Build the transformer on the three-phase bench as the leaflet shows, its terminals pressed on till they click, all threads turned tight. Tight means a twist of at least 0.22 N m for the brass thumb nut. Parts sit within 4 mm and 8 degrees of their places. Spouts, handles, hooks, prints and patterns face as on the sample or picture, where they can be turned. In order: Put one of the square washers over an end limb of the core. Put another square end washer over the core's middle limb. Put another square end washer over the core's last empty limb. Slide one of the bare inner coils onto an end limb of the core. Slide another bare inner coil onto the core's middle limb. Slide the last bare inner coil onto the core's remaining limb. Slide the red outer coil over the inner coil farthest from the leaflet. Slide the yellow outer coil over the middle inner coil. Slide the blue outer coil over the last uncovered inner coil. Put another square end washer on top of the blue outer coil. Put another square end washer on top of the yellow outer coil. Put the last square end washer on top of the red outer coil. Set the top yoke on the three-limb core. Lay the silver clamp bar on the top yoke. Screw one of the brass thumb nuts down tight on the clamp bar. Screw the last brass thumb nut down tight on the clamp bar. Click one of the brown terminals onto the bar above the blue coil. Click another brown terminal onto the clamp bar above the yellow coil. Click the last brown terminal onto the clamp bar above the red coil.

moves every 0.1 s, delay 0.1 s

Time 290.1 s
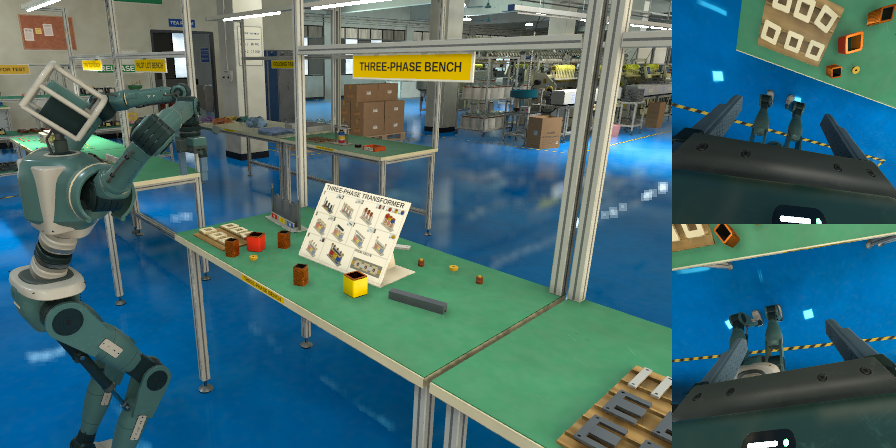C517 R386581649501600500572499430110e383536574 L355575737499600499572500431110e281532735

hold
R501502496500502500500 L497504500500498500500
R504504491500504500500 L493511501500496500468
R508509481500508500500 L485523502500493500500
R512514471500513500500 L478534503500489500500
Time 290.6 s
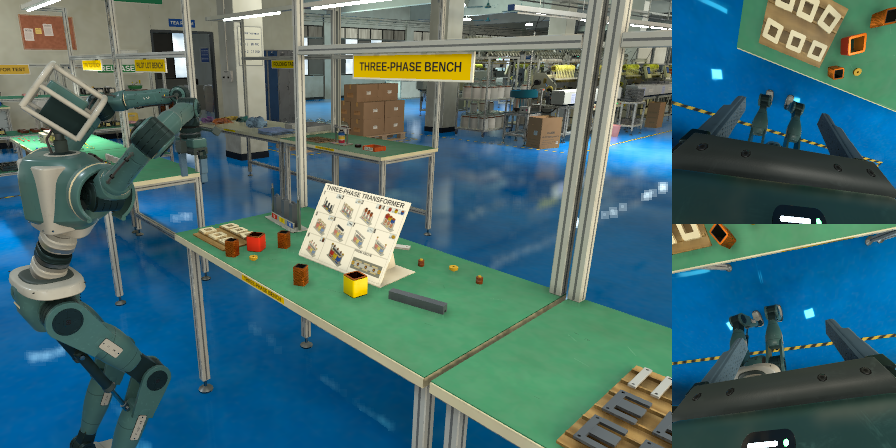C517 R387582646501600500569500428110e383538573 L353578738499600499574500433097e280532736

R513518463500516500500 L473541503500486500500e472502516
R514519461500518500500 L472543503500485500500e472502514
R514518462499517501500e503547473 L473542503500486500500e475504512
R514517466499515501500e501545479 L475538503500487500500e480505510
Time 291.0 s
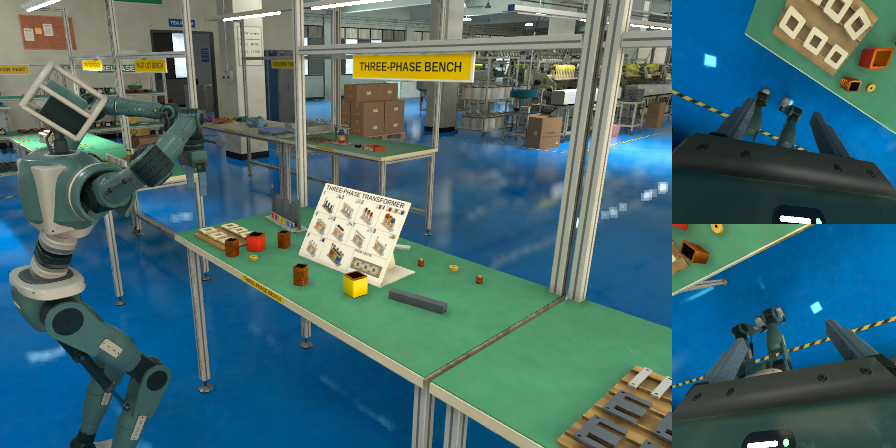C517 R392589631500600501550500413110e385553561 L342595739500600499586500449078e269533743

R512515470499513500500e504550485 L478533503500488500500
R509511477499510499500e503539491 L483525502500491500500
R506508484499507500500e496517492 L488518501499494500500e491509509
R504506488499506500500e486496487 L491514501500495500500e493512511
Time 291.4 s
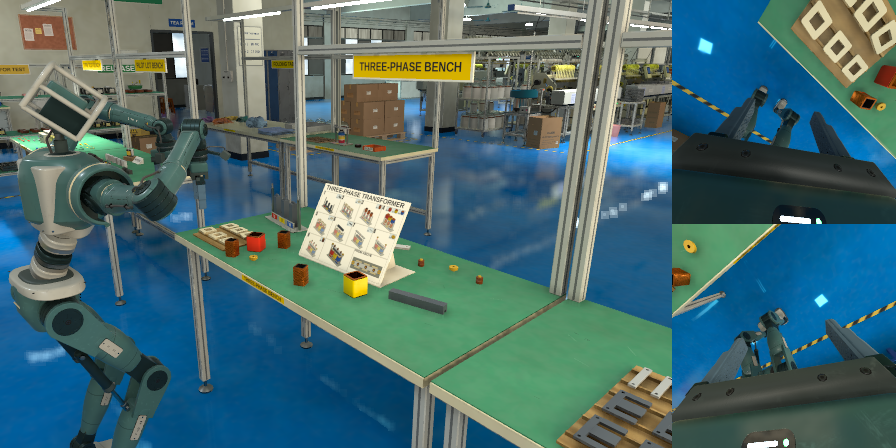C517 R397595620500600500535500406110e386573554 L334608740500600499593500463078e262535746

R504505488500505500500e479485484 L491513501500496500500
R504506488500505500500e477482484 L491514501500496500500
R504506488500505500500e478483487 L491514501500495500500e494507506
R504506488500506500500e478483488 L488519502500494501500e492513510
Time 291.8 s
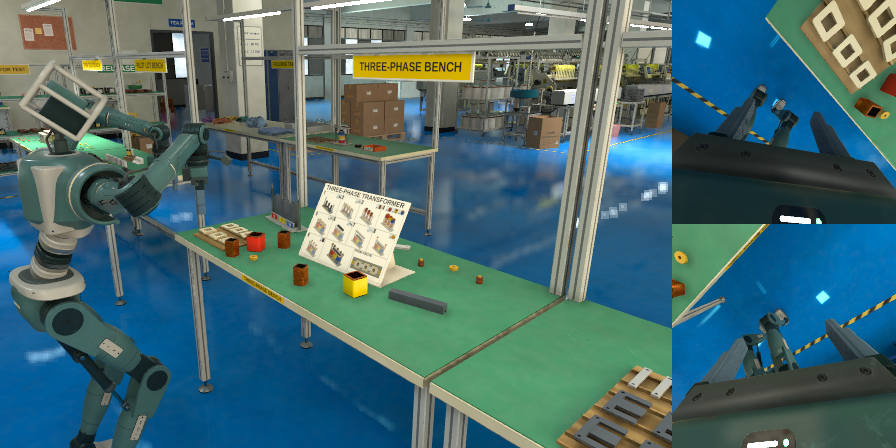C517 R398597615500600500528500404110e379569548 L330613740500600499595500469078e259538750

R505506487500506500500e476481489 L481530503500490500500e486521515
R505505488500506500500e478482492 L474540503500486500500e480528518
R503503493 L470545503500485500500e477534519
L471545504500485500500e477535517
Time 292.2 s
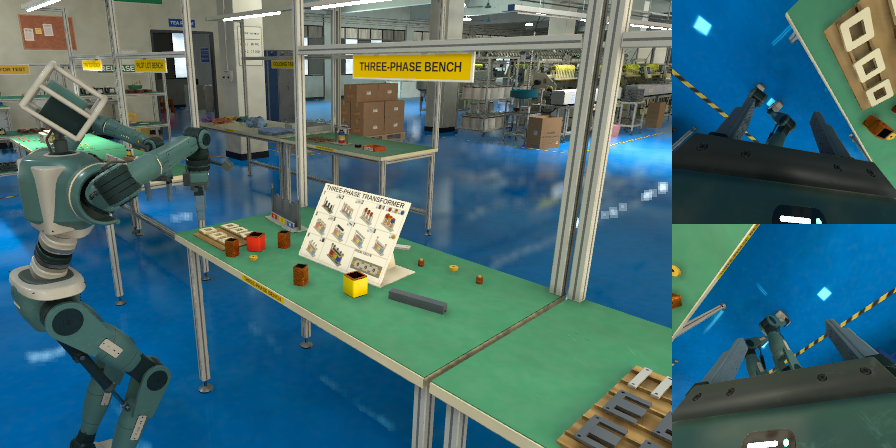C517 R400599610500600500520500402110e369562544 L321627741499600499599500485078e253546755

L471545504500485500500e477535514
L471545503500485500500e475538512
L470546503500485500500e475539509
L471545503500485500500e476537505
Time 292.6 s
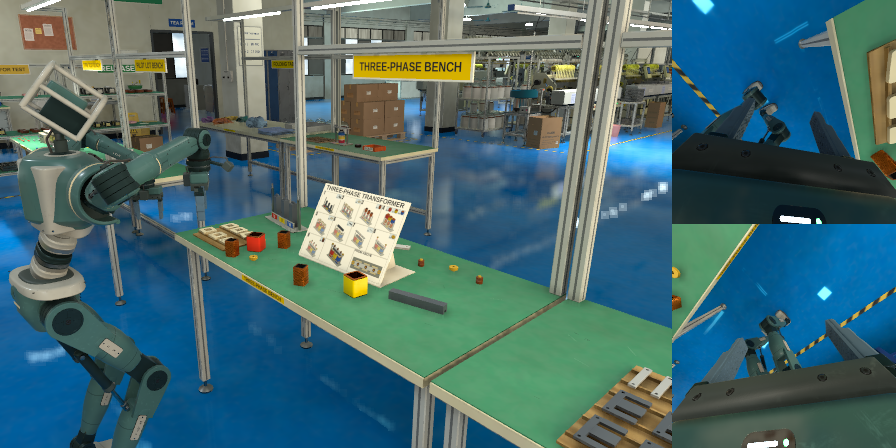C517 R400599610500600500520500402110e368561544 L309646742500600499600500506078e243562762

L473544503500485500500e476533503
L476539503500487500500e480532500
L483529502500491500500e487523499
L490519501500495500500e494513499
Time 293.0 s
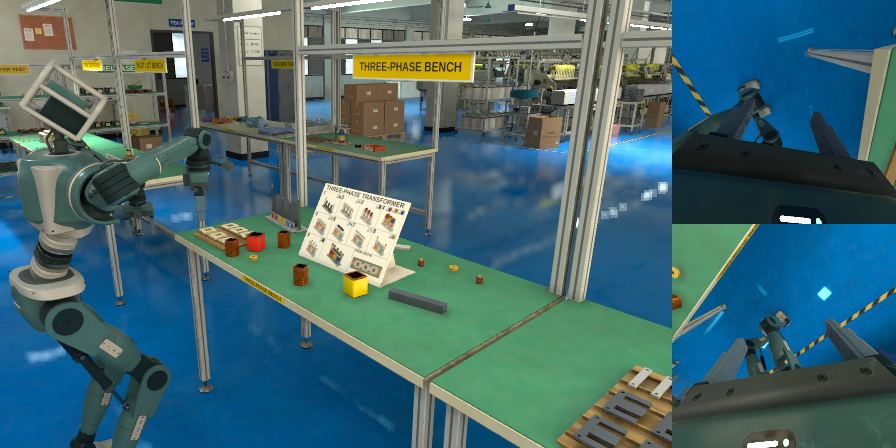C517 R400600610500600500520500402110e369561544 L298663744500600499597501526078e233576763

R500500500 L496508501
hold
hold
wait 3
R500496500e499494500 L501496500e502496500
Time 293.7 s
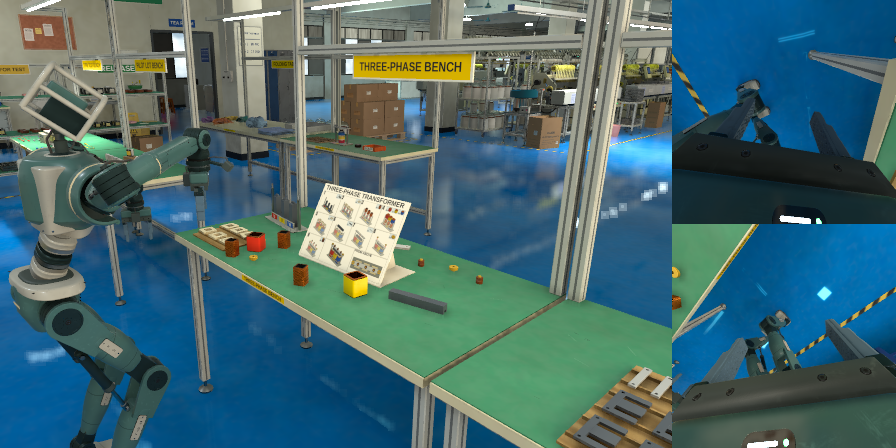C517 R400600610500600500520500402110e369561544 L296667744500600499596500529078e231579763

R500489500e499487500 L501488500e502488500
R500483500e499482499 L500482500e501482500
R500482500e500482499 L499482499e501482500
R500488500e500487500 L499488500e501488500
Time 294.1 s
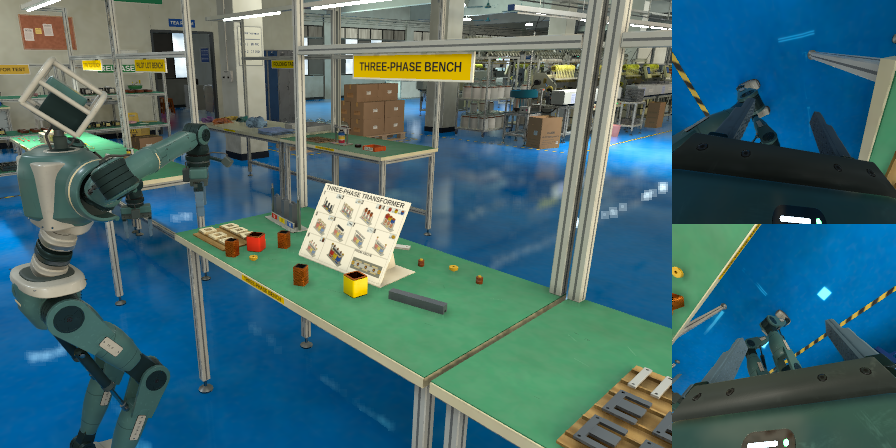C517 R400595610500600500520500402110e368557544 L297662744500600499596500529078e232575763

L500496500
hold
hold
hold
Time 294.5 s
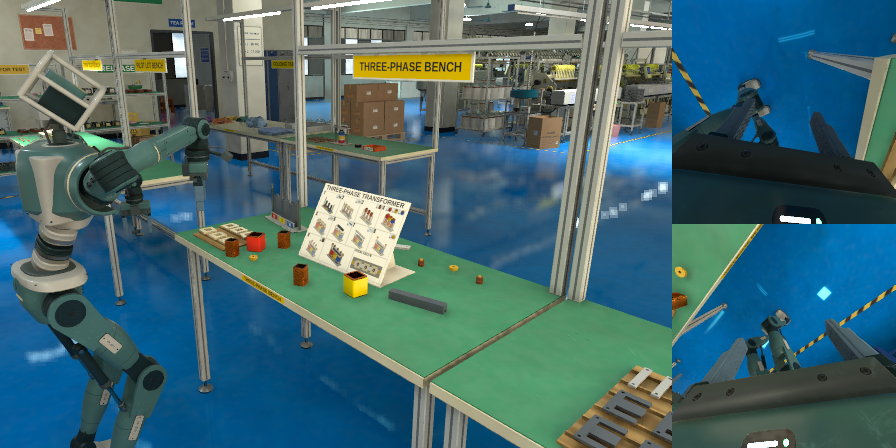C517 R400592610500600500520500402110e368553544 L297659744500600499596500529078e232572763

hold
B501502496
B502505489
B503509479
B504513470
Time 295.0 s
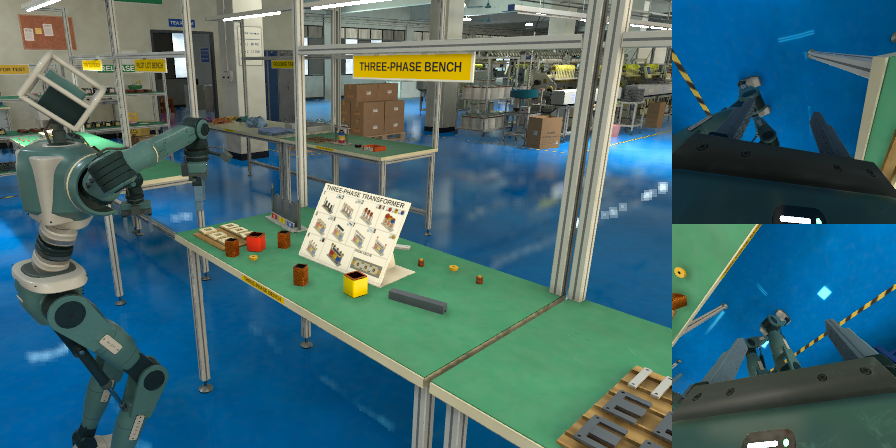C517 R400592609500600500518500402110e367553544 L298659744500600499596500527078e233572765

B505517461
B507520453
B508523445
B510526438
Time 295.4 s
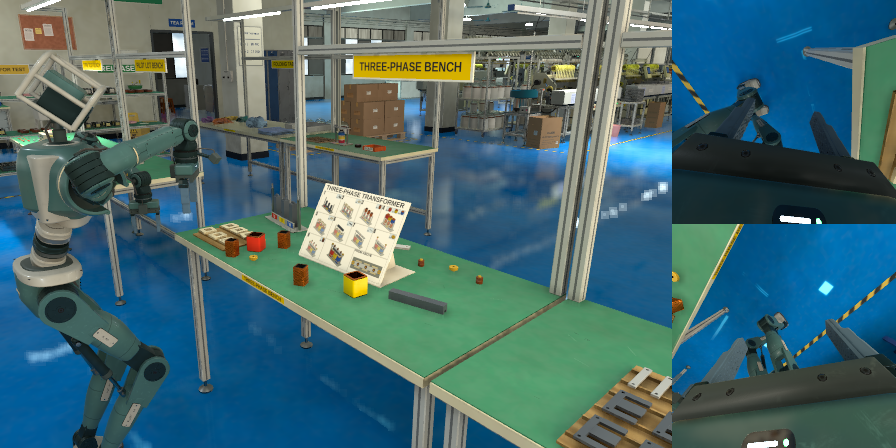C517 R392592603500600500508500400110e353553541 L306659748500600499599500517078e243572775

B511529432
B512531427
B512532423
B513534419
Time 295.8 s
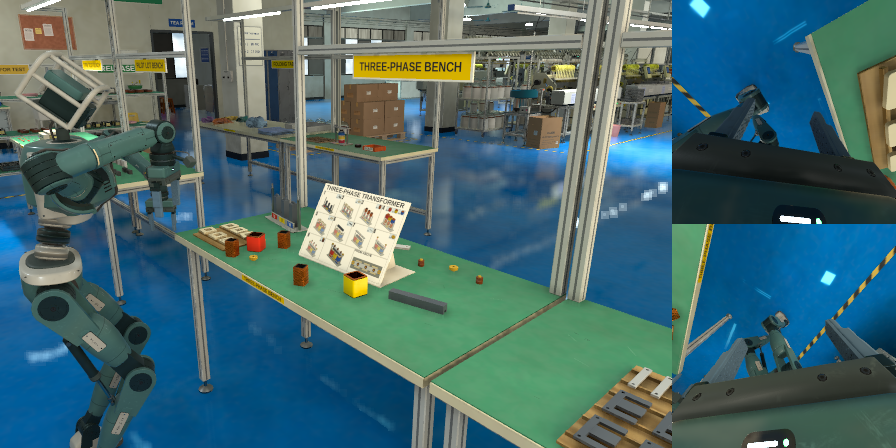C517 R379592594500600500488500401110e328553541 L321659753500600499600500498078e266572792

B514535416
B514536415
B514535415
B514535416
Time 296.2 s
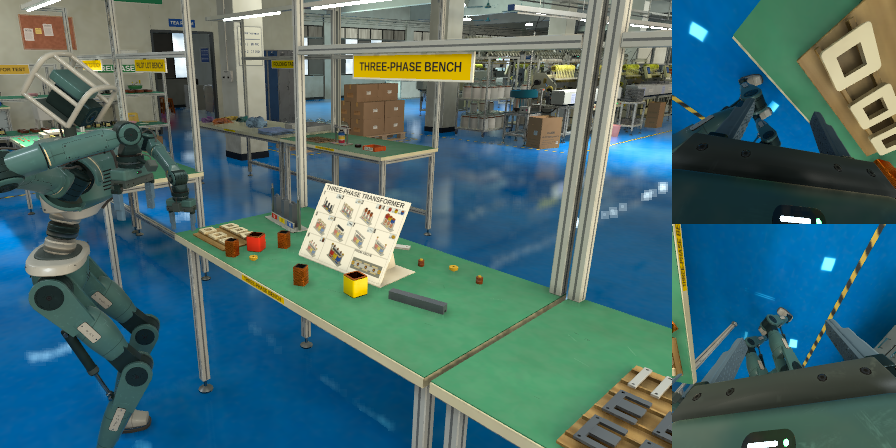C517 R359592586500600500465500406110e297553547 L342659755499600499596500474078e297572805

B513535417
B513534419
B512532423
B512530428
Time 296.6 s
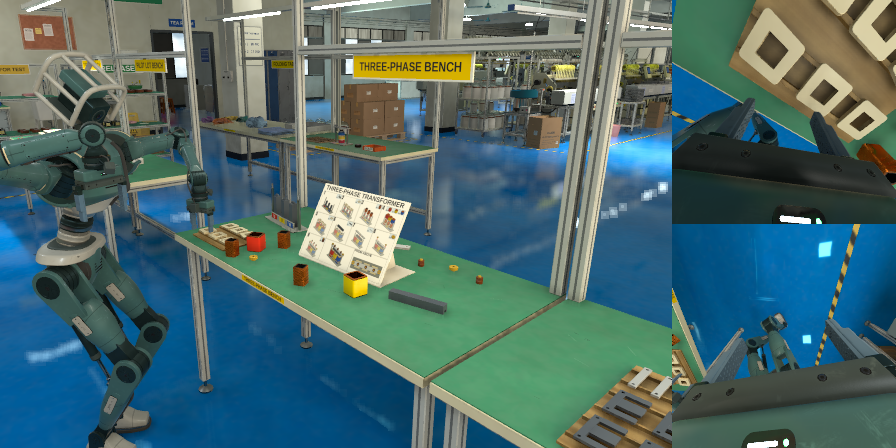C517 R338592584500600500443500418110e268553560 L362659751499600499587500451078e330572811

B510528434
B509526439
B508523446
B507519455
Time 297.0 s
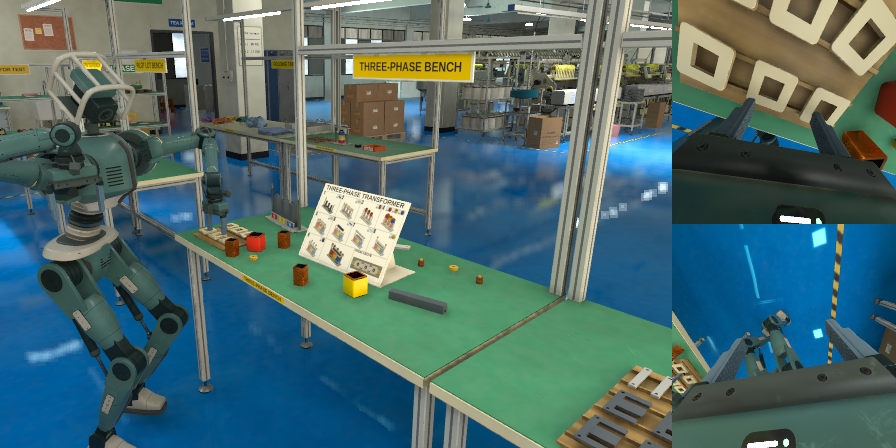C517 R321592585500600500428500430110e248553576 L377659745499600500576501435078e358572810

B506515463
B504512472
B502508481
B501504490
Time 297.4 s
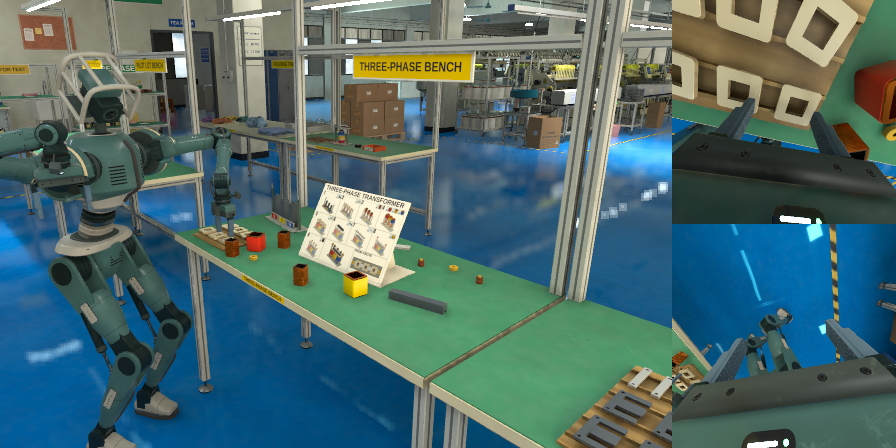C517 R312592588500600500421500439110e238553587 L386659740499600500568501427078e374572807

hold
hold
hold
hold
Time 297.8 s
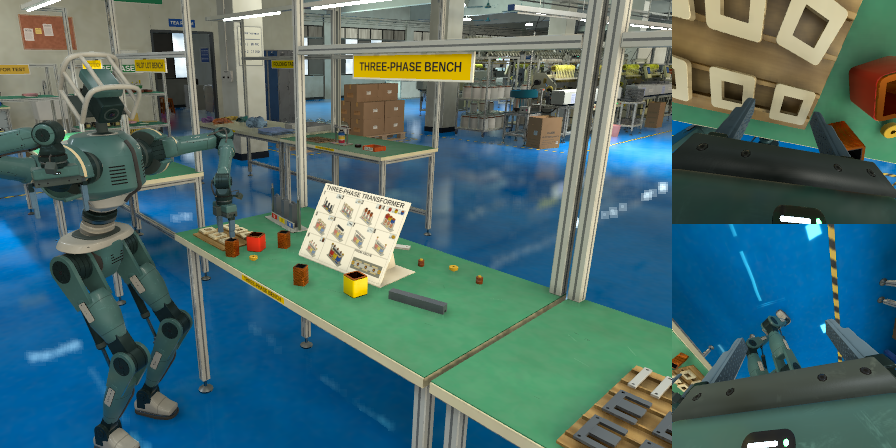C517 R310592588499600500420500440110e237553589 L387659739499600500567500426078e377572806

L502506495500501500500
L504511490500503500500
L503514491
L501513496
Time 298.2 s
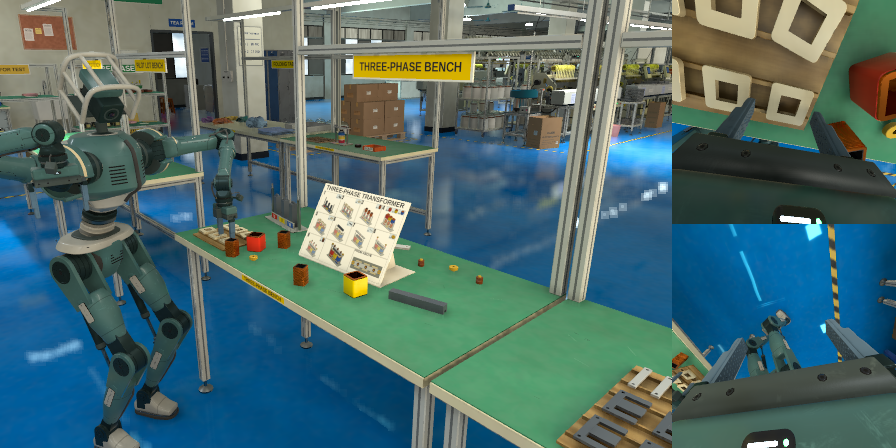C517 R310592588499600500420500440110e237553589 L387661737499600500565500424078e379573803

hold
L500503500
hold
L500500500500500500476
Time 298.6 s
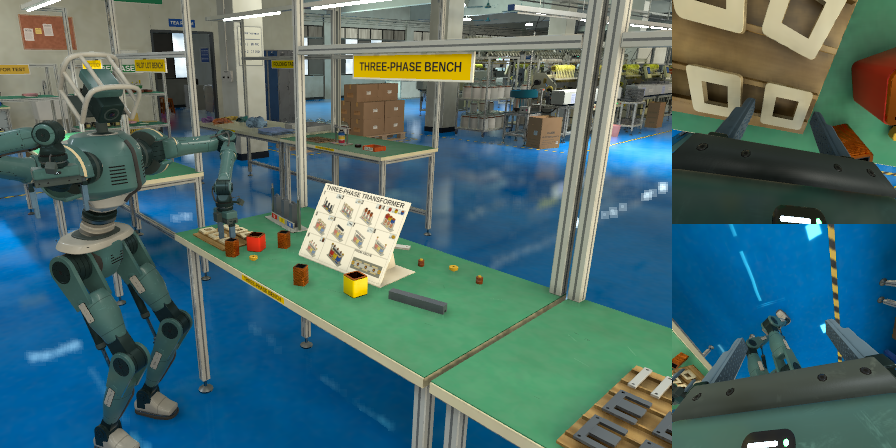C517 R310592588499600500420500440110e237553589 L388665736499600500565500424078e380574801

hold
hold
hold
hold
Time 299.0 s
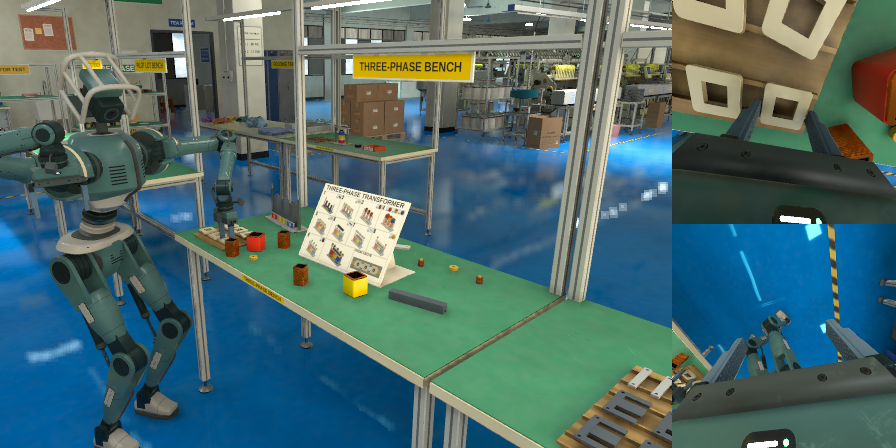C517 R310592588499600500420500440110e237553589 L388665736499600500565500424059e380574801

hold
L501496501500499500495
L503490503500498500500
L509484508500494500500
L517480515500489500500
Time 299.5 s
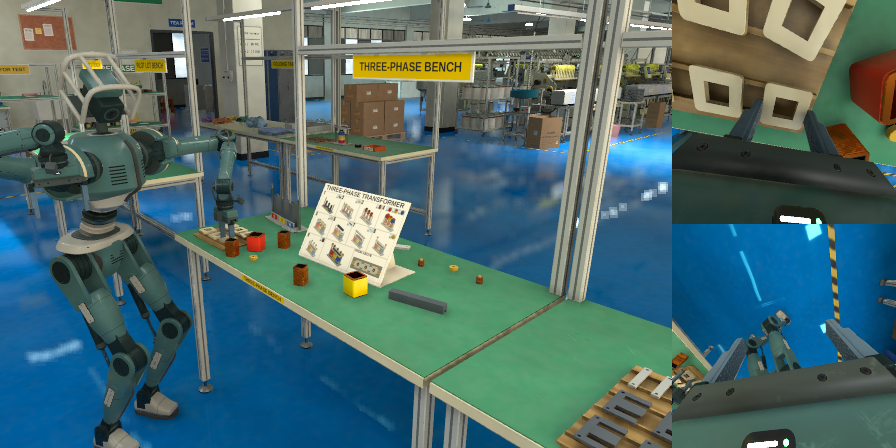C517 R310592588499600500420500440110e237553589 L388663736499600500566500425058e379573802

L524478521500485500500
L527479524500483500500
L529480526500482500500
L529480526500481500500
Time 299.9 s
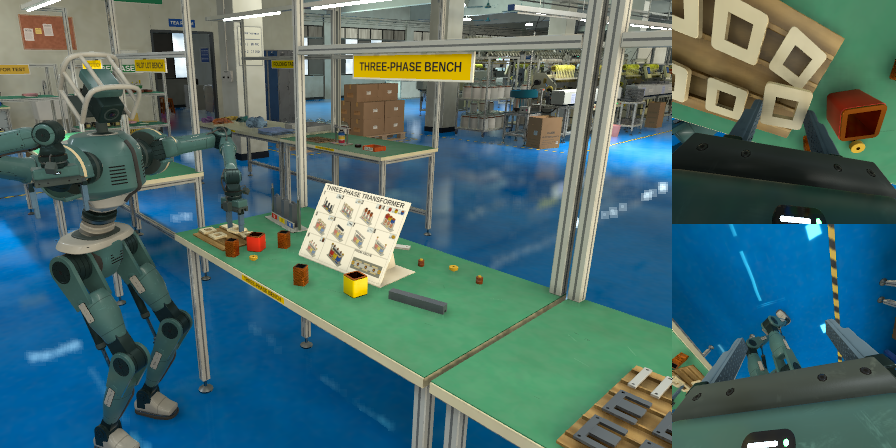C517 R310592588499600500420500440110e237553589 L397655744499600499579500439058e373571809

L530481526500481500500e491495508
L530483526500481500500e493494506
L529484526501481500500
L529484526501481500500
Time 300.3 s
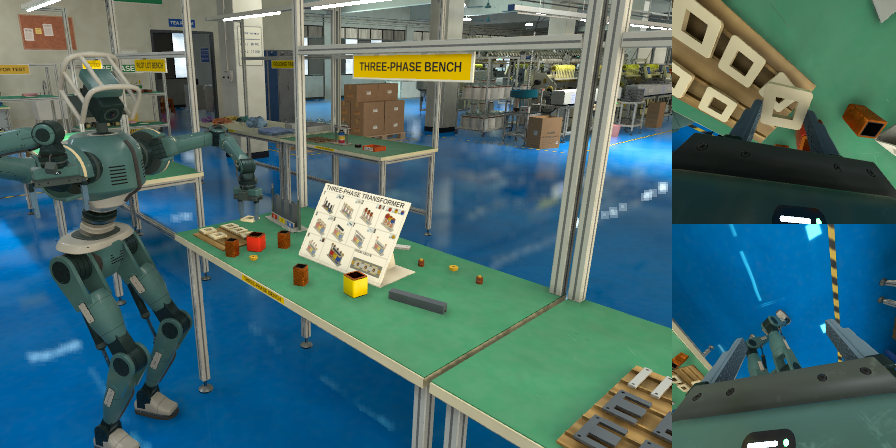C517 R310592588499600500420500440110e237553589 L410647755499600499593501463058e369569814

L529484526500481500500
L530484526500481500500
L530484526500481500500
L530484525500481500500
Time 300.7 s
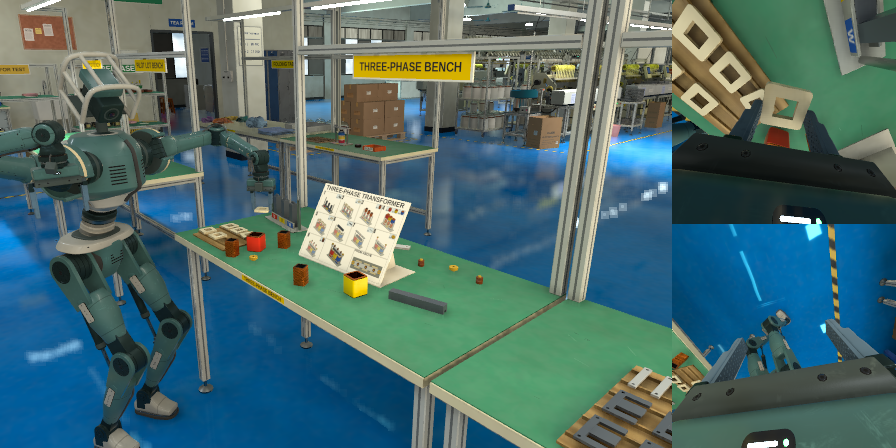C517 R310592588499600500420500440110e236553589 L422640766499600499599501490058e368569815

L529484525500482499500
L529484526501482499500
L530485526501481500500e509492489
L530487526500481500500
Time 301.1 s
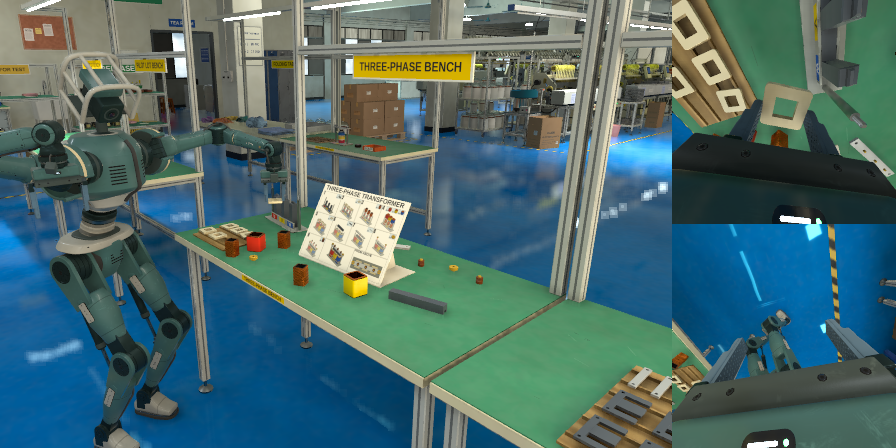C517 R310592588500600500420500440110e236553589 L435634776499600499599501517058e370567813

L529493525500481499500
L528503525500482500500
L524511521500485500500
L518514516501489500500
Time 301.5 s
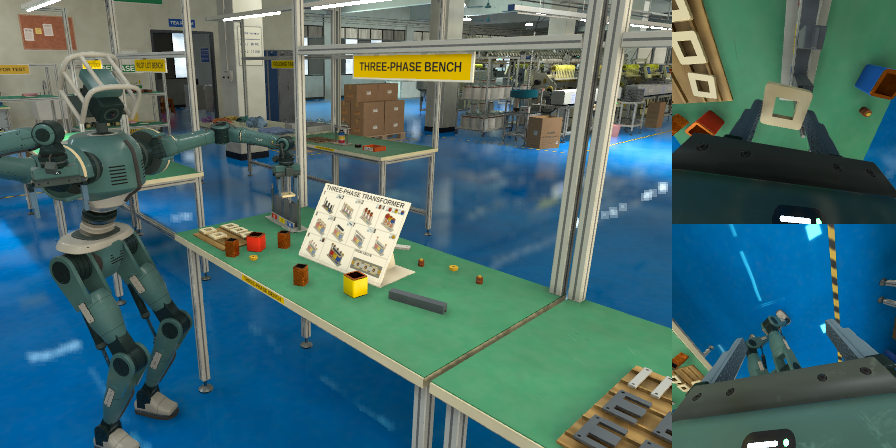C517 R310592588500600500420500440110e237553589 L447631787499600499590501543058e375566806

L511511510501493499500
hold
hold
hold
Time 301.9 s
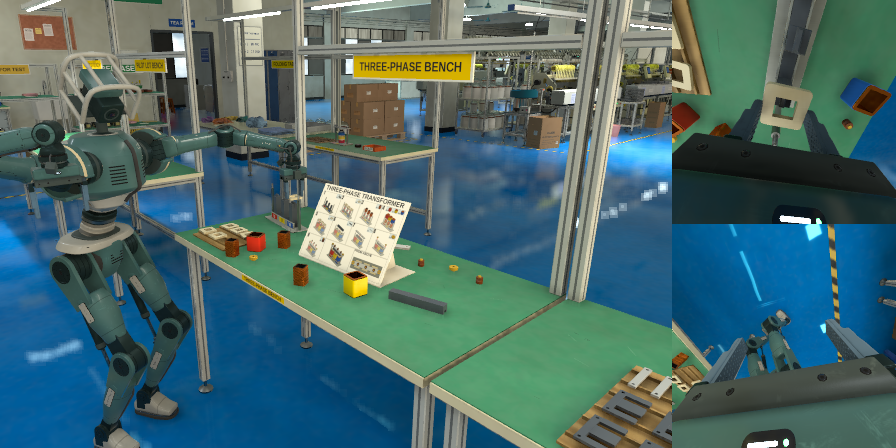C517 R310592588499600500420500440110e237553589 L452635791500600500585501553058e379569802

L500503500
L500506500
L500509499
L500511499
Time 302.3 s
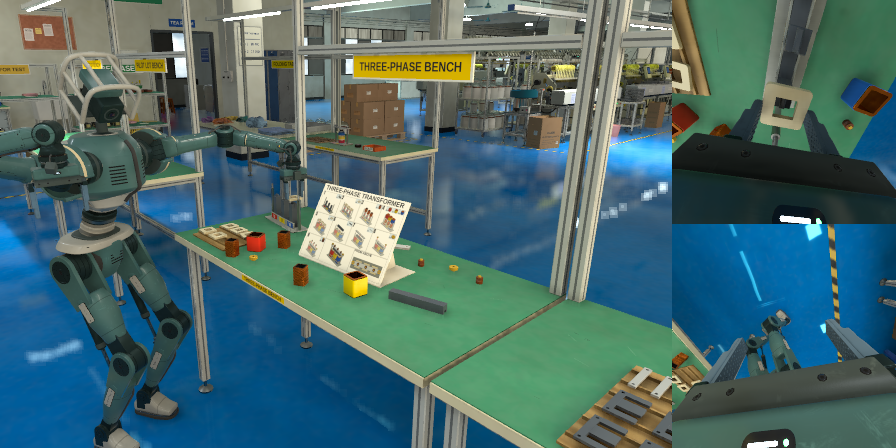C517 R310592588499600500420500440110e237553589 L452636791500600500585500553058e379569802

L500518500
L500525500500499500500
L500532500
L501537500
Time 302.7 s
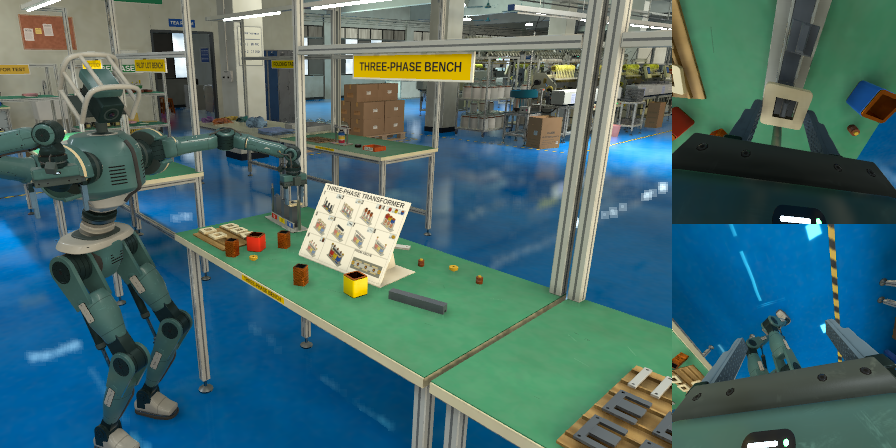C517 R310592588500600500420500440110e237553589 L452643791499600499584501554059e380572802

L501536500
L501532500
L501522500
L501513500
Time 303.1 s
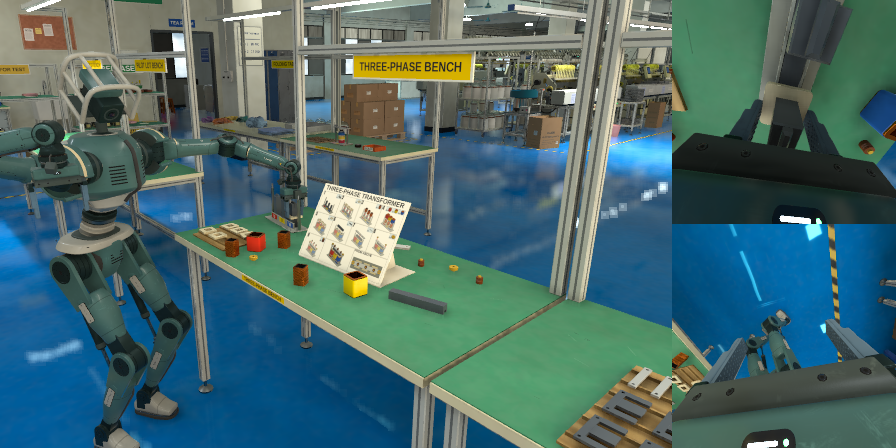C517 R310592588500600500420500440110e237553589 L452658791499600500584501554058e381579799

hold
L501502500
hold
hold
L501502500500500500513
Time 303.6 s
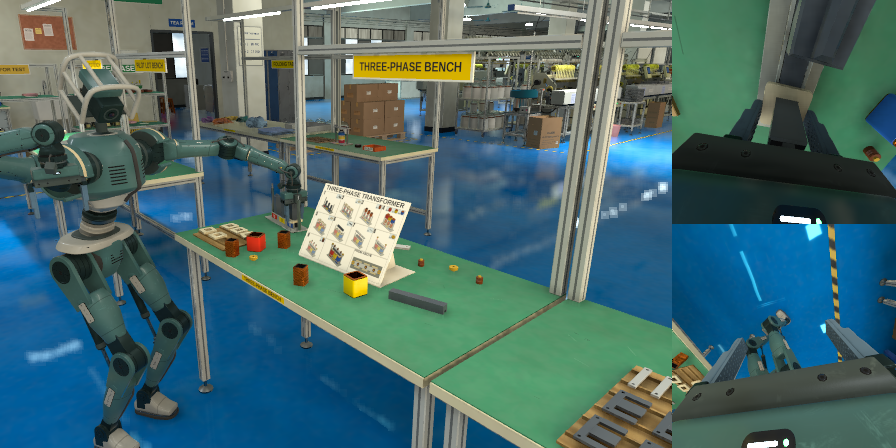C517 R310592588500600500420500440110e237553589 L452661791499600500584501554058e382580798

hold
hold
hold
L500497500
